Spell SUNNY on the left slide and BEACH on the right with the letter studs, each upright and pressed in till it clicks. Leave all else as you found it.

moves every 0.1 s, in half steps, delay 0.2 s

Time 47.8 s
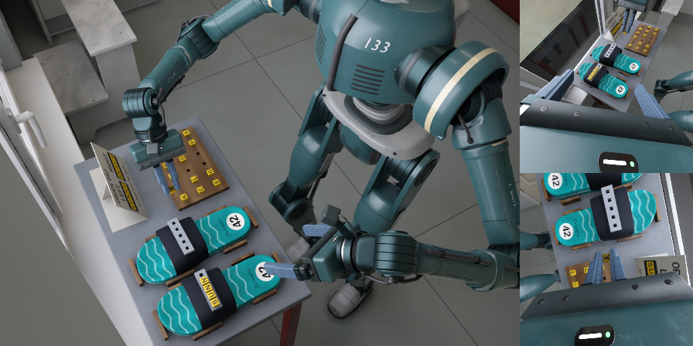C556 R455768415523587456411500454014e466739506 L513726363431562536562525575110e616728356

R537500395498502499500
R536500397
R534504405
R530510416e525492425
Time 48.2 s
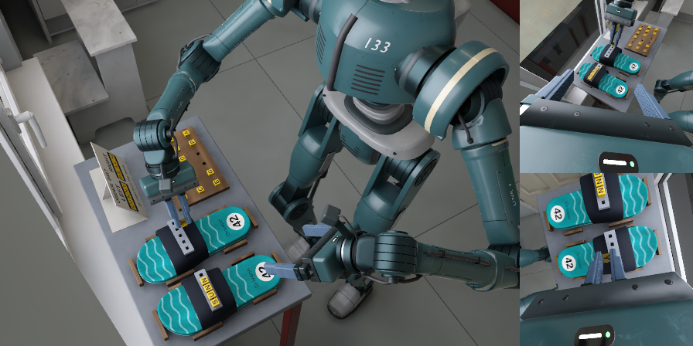C556 R463768393523586455411500455014e468738486 L513726363431562536562525575110e616728356

R523514437
R515514460
R505510482
hold
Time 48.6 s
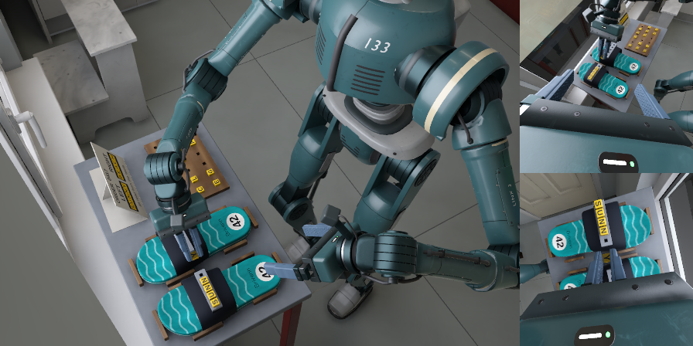C556 R469770377523586455411500455014e472736474 L513726363431562536562525575110e616728356

hold
hold
hold
R504502493
R509504484
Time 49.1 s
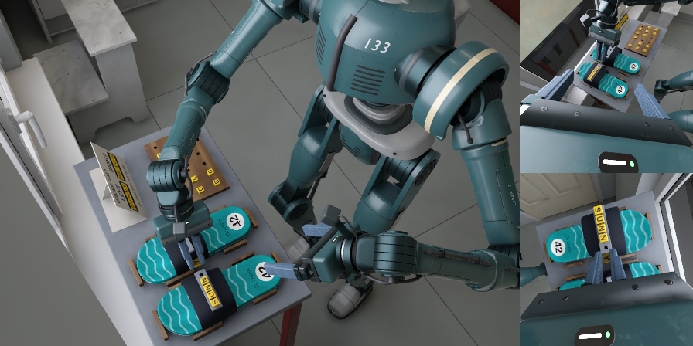C556 R469771376523586455411500455014e472736473 L513726363431562536562525575110e616728356

R513506477
R513508477
R506512485
R504516493500498500500
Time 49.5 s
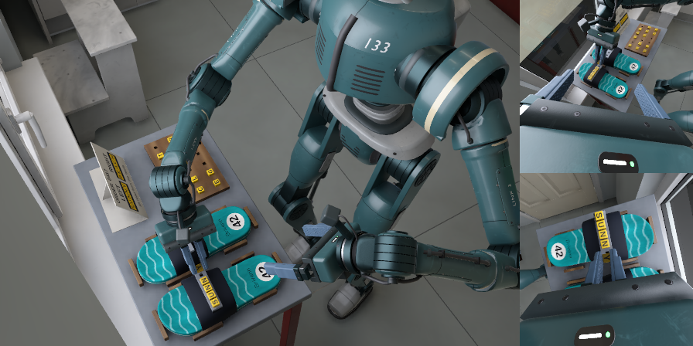C556 R471773372523586455411500455014e474735470 L513726363431562536562525575110e616728356

R501518498
R501516498
R502516496
R502522496
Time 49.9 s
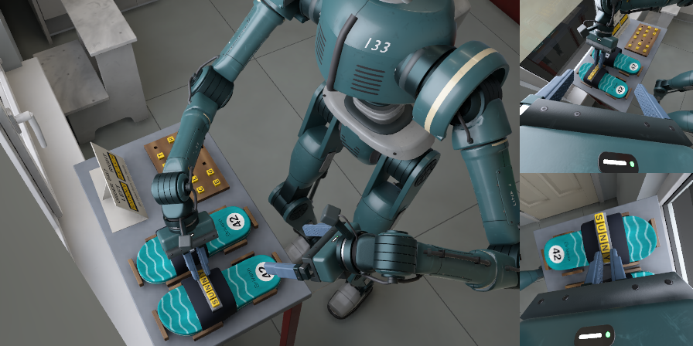C556 R472775371523586455411500454014e475735469 L514725363431562536562525575110e616728356

R503528495
R503534495
R503534495
hold
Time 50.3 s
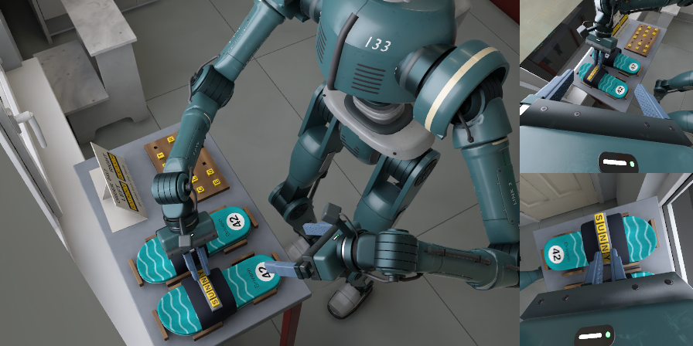C556 R472775371523586454411500454014e475735469 L514725363430562536562526575110e616728356

hold
hold
R502522496
R501514498
R500504500
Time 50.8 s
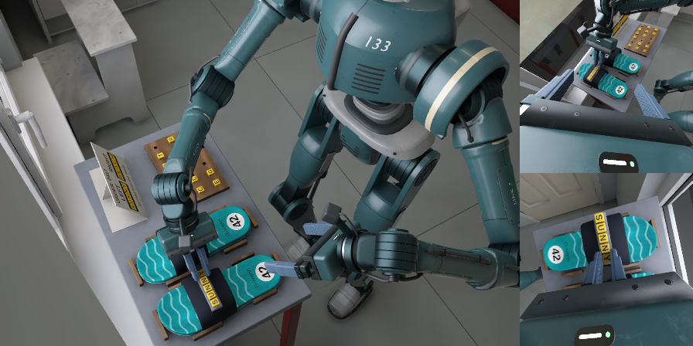C556 R472776371524586454411500454014e475735469 L514725363430562536562526575110e616728356

R499494502
R499492502
hold
hold
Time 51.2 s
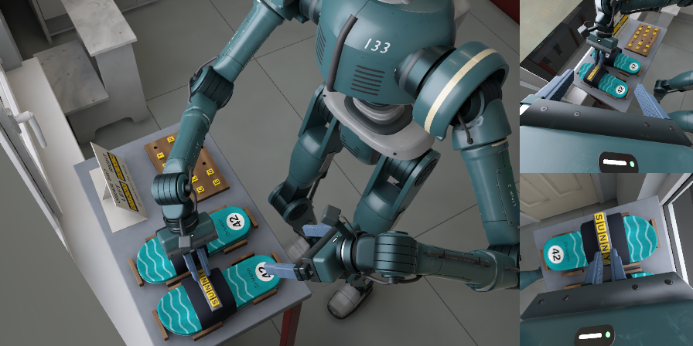C556 R472776371524586455411500454014e475736469 L513726363431562536562525575110e616728356

R499492502502500501513
hold
hold
R499500502500500500500
R499490502
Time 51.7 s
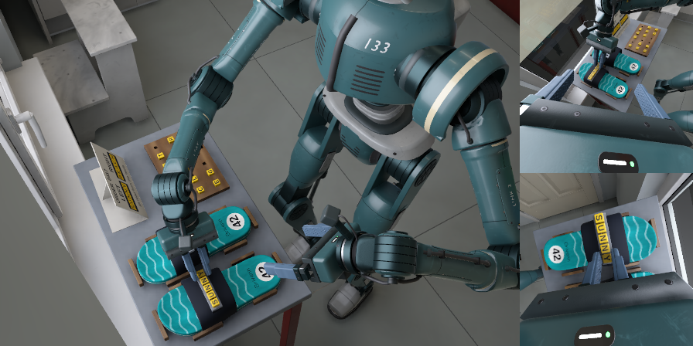C556 R472774371523586455411500454027e474735469 L513725363431562536562525575110e616728356

R500468504
R491456525e488500518
R480466557
R469482588
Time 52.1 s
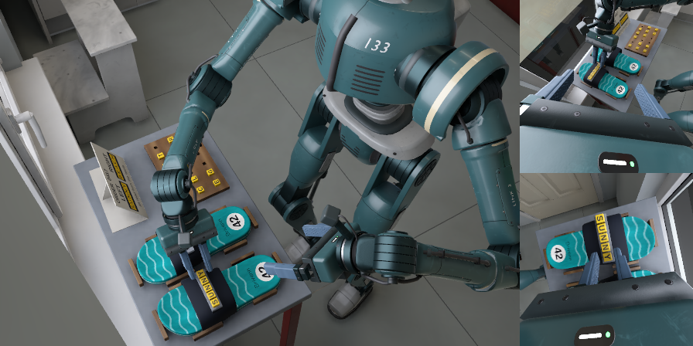C556 R471770372523586455411500454027e473735471 L513726363431562536562525575110e616728356

R466494602
R463500608502498501500
R463502608e484512594
R463500608e489508594
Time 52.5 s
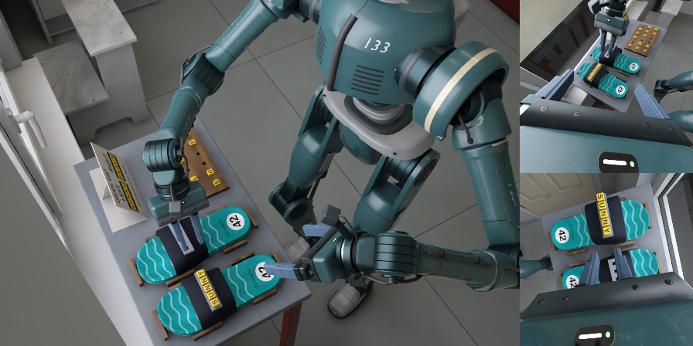C556 R465767390523586455411499454027e467738489 L513726363431562536562525575110e616728356

R465502609501498498500e492502596
R463504608e493494595
R463506605503498499500e496488594
R463508605e501484594
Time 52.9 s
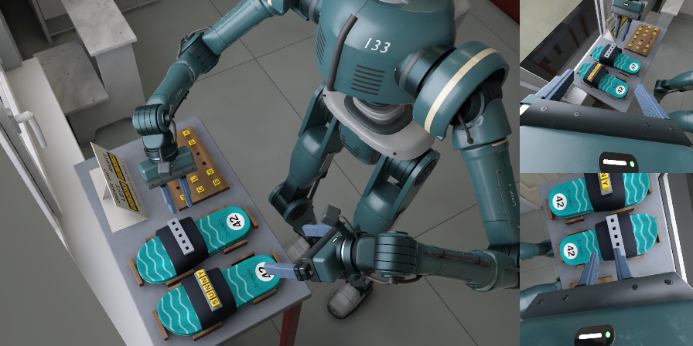C556 R457767413523587456412499453027e466739509 L513725363431562536562525575110e616728356

R463512605e506482592
R465524604
R465538600
R471552585502498501500
